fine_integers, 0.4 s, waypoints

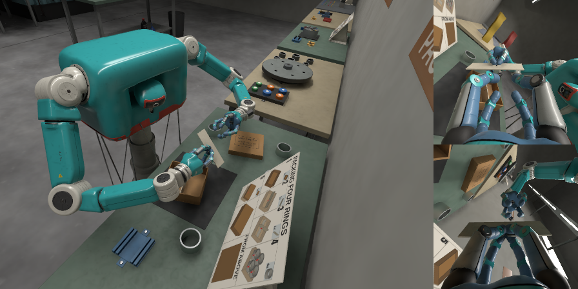R 399 -14 186, -1 100 1, 0 -1 100, 1, tips 0 -6 122, 7 0 123, 0 8 122, -8 0 122. L 378 94 202, 1 -100 0, 0 0 100, 32, tips 0 22 123, 23 0 123, 0 -23 123, -23 0 123. Base. Camera 751 -544 766, -39 65 -65, 81 58 9
39945,-1384,18558,95,-22114,-22255,67,0,-620,12231,679,0,12267,0,787,12241,-808,0,12190,37754,9441,20158,15725,69,32,3181,0,2239,12310,2279,0,12319,0,-2282,12321,-2279,0,12320,0,0,0

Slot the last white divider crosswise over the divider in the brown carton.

39948,-1397,18556,103,-22125,-22252,0,100,1680,10431,-2621,-200,9067,100,-2413,9539,2192,-200,9592,37615,2030,20653,15376,-23,109,3175,0,2247,12309,2232,0,12342,0,-2231,12343,-2232,0,12342,1,0,-1
